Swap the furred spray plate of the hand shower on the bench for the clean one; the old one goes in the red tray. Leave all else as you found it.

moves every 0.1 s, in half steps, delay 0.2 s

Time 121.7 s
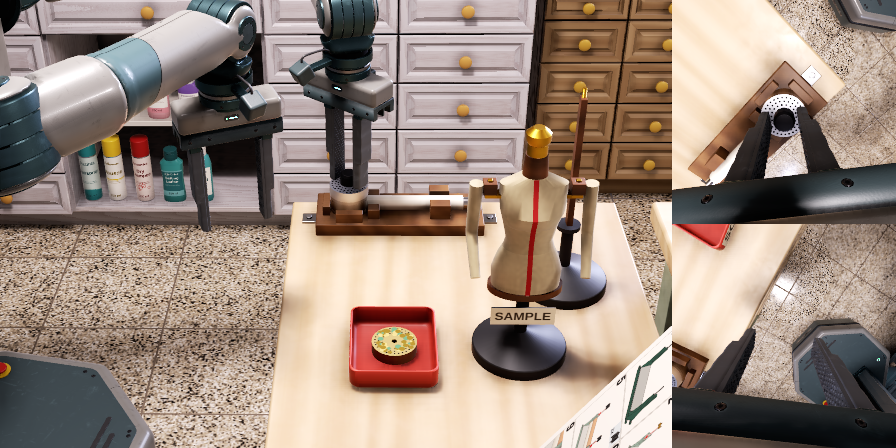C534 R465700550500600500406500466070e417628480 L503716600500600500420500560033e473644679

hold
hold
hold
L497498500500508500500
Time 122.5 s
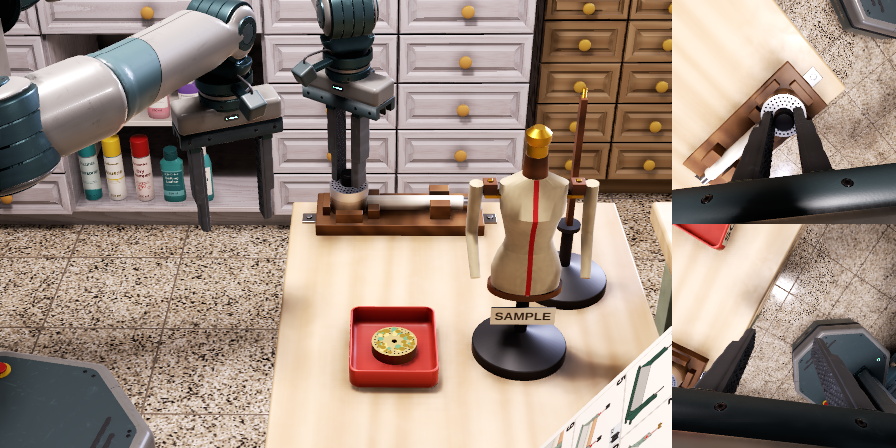C534 R465700550500600500406500466070e417628480 L503716600500600500424500565024e473644680

L497498500500640500500e501512499
L497498500499640501500
L497498500499640501500
L497498500499640501500e501512499
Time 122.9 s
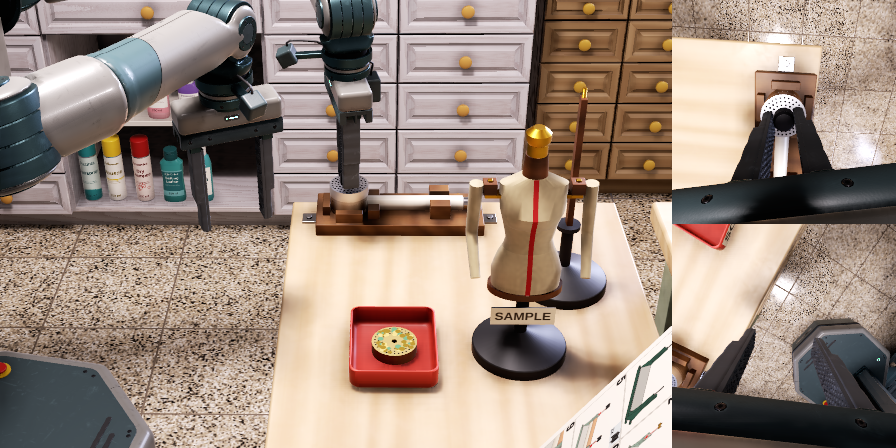C534 R465700550500600500406500466070e417628480 L503716600500600500494500600024e473645680

L497498500499640501500
L497498500500640500500
L497498500500640500500e501508496
L497498500500640500500
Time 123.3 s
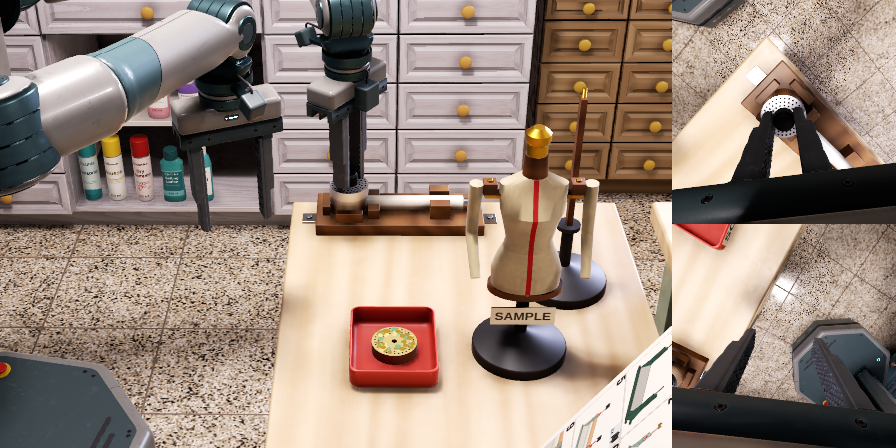C534 R465700550500600500406500466070e417628480 L503716600500600500570500572024e474647680

L497498500500640500500
L497498500500640500500
L497498500500640500500e501506496
L497498500500640500500
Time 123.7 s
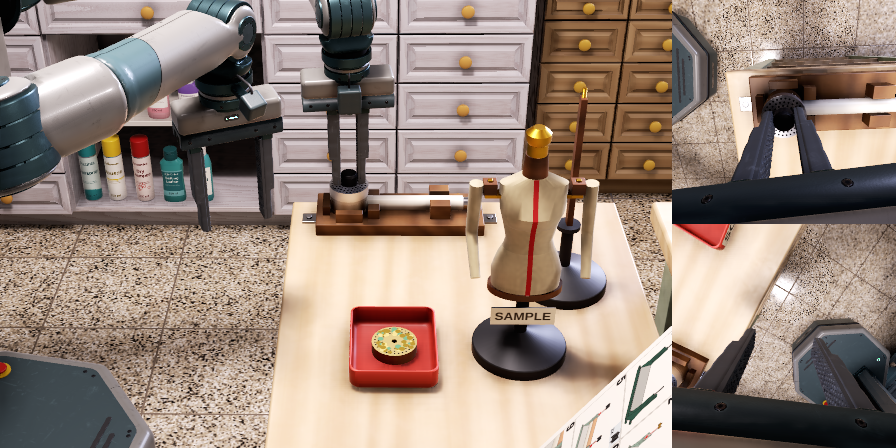C534 R465700550500600500406500466070e417628480 L503716600501600500600499497024e474648680

L497498500500640500500
L497498500501640501500
L497498500500642500500e503508491
L497498500500642500500
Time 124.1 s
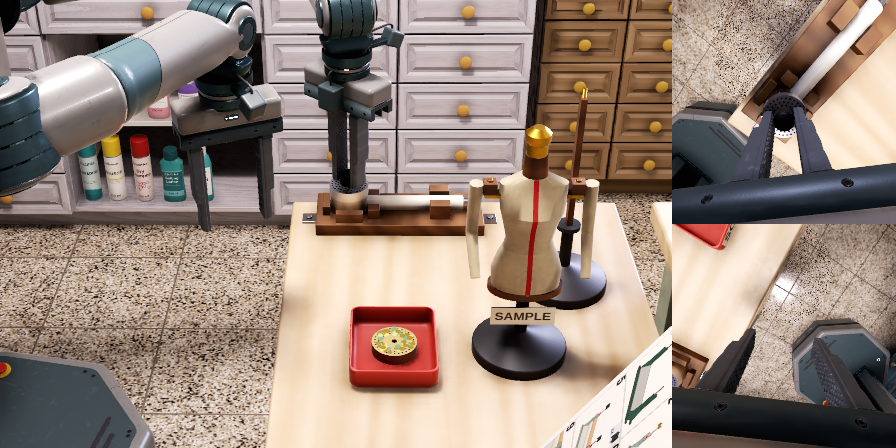C534 R465700550500600500406500466070e417628480 L503716600500600500565500424024e474649680

L497498500500640500500
L497498500500640500500e501508496
L497498500500640500500
L497498500500632500500
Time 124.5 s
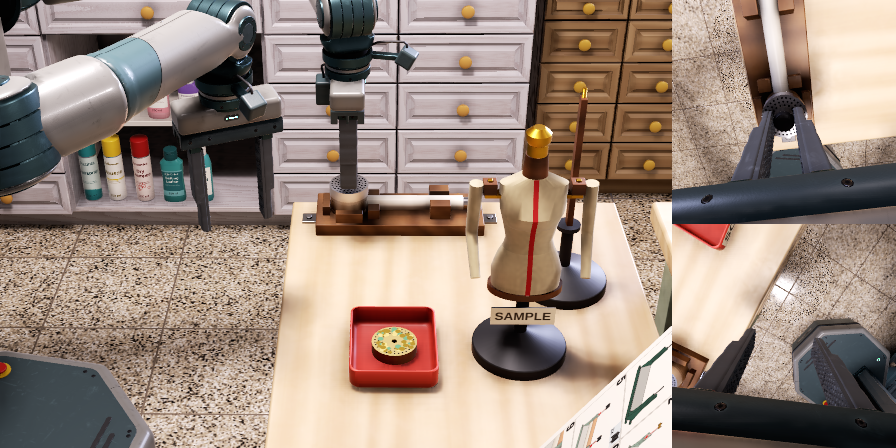C534 R465700550500600500406500466070e417628480 L503716600500600500487500401024e474651680

L497498500500594500500
L497498500500550500500
hold
hold
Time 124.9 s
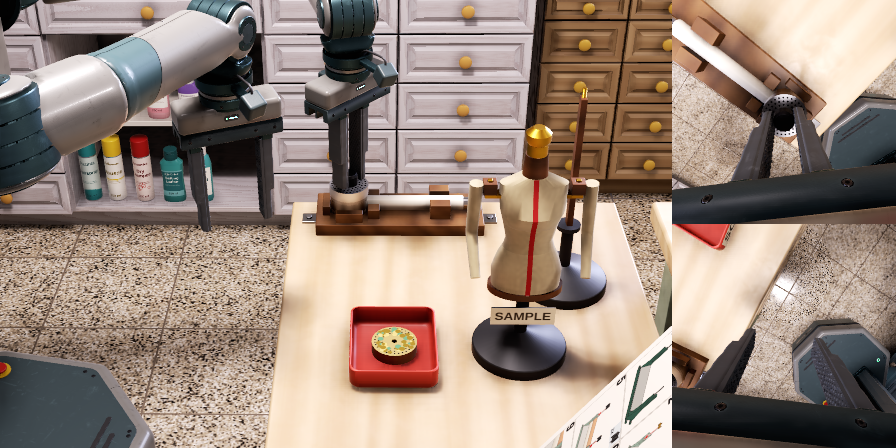C534 R465700550500600500406500466070e417627480 L503716600500600500427500432024e474652680

hold
hold
L499498501500500500510
L499498501500500500509
hold
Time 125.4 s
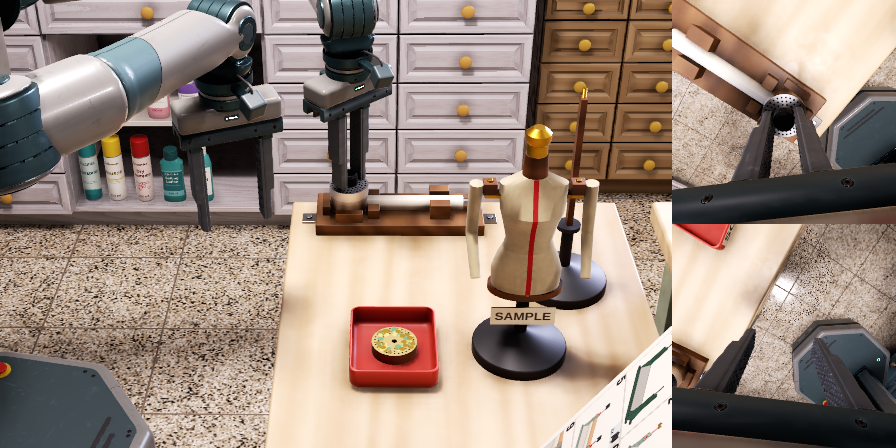C534 R465700550500600500406500466070e417627480 L503716600500600500424500435024e474652680

hold
L499498501500476500500e500498497
L499498501500430500500
L499498501500390500500e500496497
L497496500500368497500
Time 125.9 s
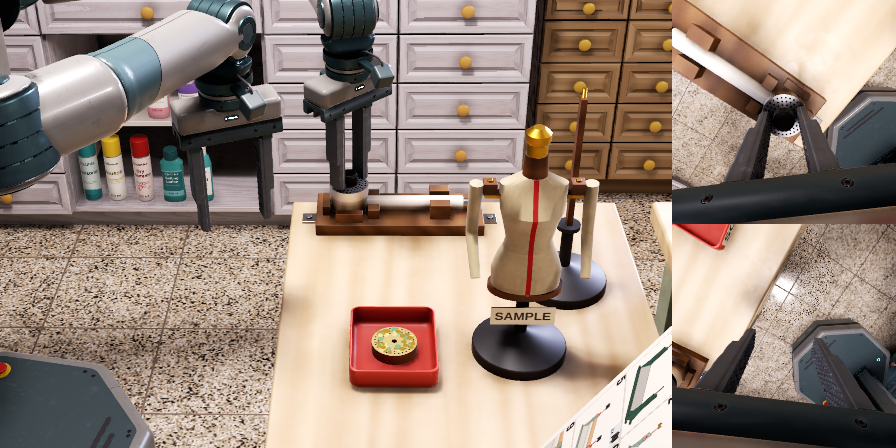C534 R465700550500600500406500466070e417628480 L503716600500600500426500432033e474652680

L497498500501362499500e499490499
L497498500500360500500
L500498500500360500500
L499498501500360500500
